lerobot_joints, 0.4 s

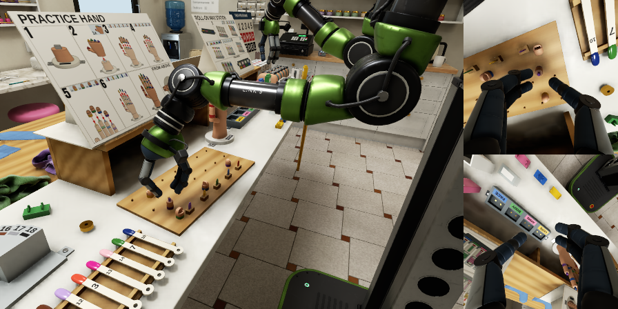R joints 17 5 119 -17 -87 -159, 494 -378 272, 0 -1 -100, -73 68 0, 45, tips 0 -31 146, 12 31 147, -12 31 147. L joints 3 1 88 -35 -69 -117, 503 303 67, 0 0 -100, 51 86 0, 25, tips 0 22 145, 12 -21 147, -12 -20 147. Torso joints 814. Base. Camera 171 727 433, 34 -82 -46, -92 -40 4
{"right_j1.pos": 16.6, "right_j2.pos": 5.1, "right_j3.pos": 118.8, "right_j4.pos": -16.8, "right_j5.pos": -87.0, "right_j6.pos": -158.7, "right_grip.pos": 36, "right_thumb_x.pos": 0.0, "right_thumb_y.pos": -31.4, "right_thumb_z.pos": 145.5, "right_index_x.pos": 11.5, "right_index_y.pos": 30.8, "right_index_z.pos": 146.8, "right_middle_x.pos": -11.5, "right_middle_y.pos": 30.7, "right_middle_z.pos": 146.8, "left_j1.pos": 3.2, "left_j2.pos": 1.0, "left_j3.pos": 88.4, "left_j4.pos": -35.0, "left_j5.pos": -68.8, "left_j6.pos": -116.8, "left_grip.pos": 20, "left_thumb_x.pos": 0.0, "left_thumb_y.pos": 21.6, "left_thumb_z.pos": 145.3, "left_index_x.pos": 11.5, "left_index_y.pos": -20.6, "left_index_z.pos": 146.9, "left_middle_x.pos": -11.5, "left_middle_y.pos": -20.1, "left_middle_z.pos": 146.6, "t1.pos": 814.3, "forward.pos": 0.0, "left.pos": 0.0, "turn_left.pos": 0.0}

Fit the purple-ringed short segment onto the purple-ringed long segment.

{"right_j1.pos": 16.6, "right_j2.pos": 5.1, "right_j3.pos": 118.8, "right_j4.pos": -16.8, "right_j5.pos": -87.0, "right_j6.pos": -158.7, "right_grip.pos": 36, "right_thumb_x.pos": 0.0, "right_thumb_y.pos": -31.3, "right_thumb_z.pos": 145.8, "right_index_x.pos": 11.5, "right_index_y.pos": 30.3, "right_index_z.pos": 147.2, "right_middle_x.pos": -11.5, "right_middle_y.pos": 30.3, "right_middle_z.pos": 147.2, "left_j1.pos": 2.9, "left_j2.pos": 1.4, "left_j3.pos": 85.7, "left_j4.pos": -35.6, "left_j5.pos": -67.1, "left_j6.pos": -115.1, "left_grip.pos": 20, "left_thumb_x.pos": 0.0, "left_thumb_y.pos": 21.0, "left_thumb_z.pos": 145.0, "left_index_x.pos": 11.5, "left_index_y.pos": -20.6, "left_index_z.pos": 146.4, "left_middle_x.pos": -11.5, "left_middle_y.pos": -20.6, "left_middle_z.pos": 146.7, "t1.pos": 814.3, "forward.pos": 0.0, "left.pos": 0.0, "turn_left.pos": 0.0}
